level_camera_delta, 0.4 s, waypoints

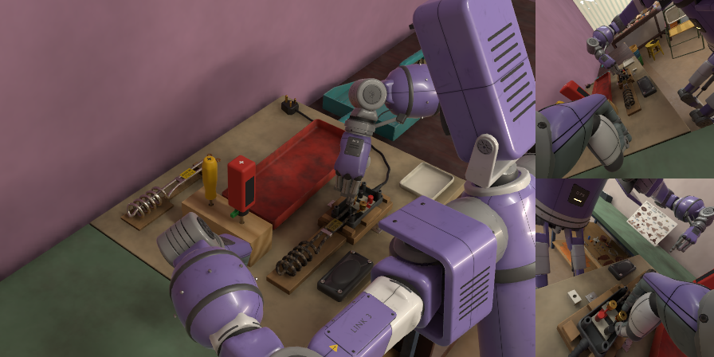R 210 1022 1169, 0 100 0, -34 0 -94, 11, tips 15 29 124, 15 66 126, 6 44 73, -10 40 65. L -38 945 829, 0 100 0, -49 0 -87, 0, tips 21 -44 80, 17 -46 124, 6 -44 75, -10 -40 66. Base. Camera 1926, 1 64 77, 100 -2 0

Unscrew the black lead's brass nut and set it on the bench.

R500500500500583500499t500500500i501500500m500500501r500500501 L500500500t500500499i499499501m500500501r500500501 B499500500
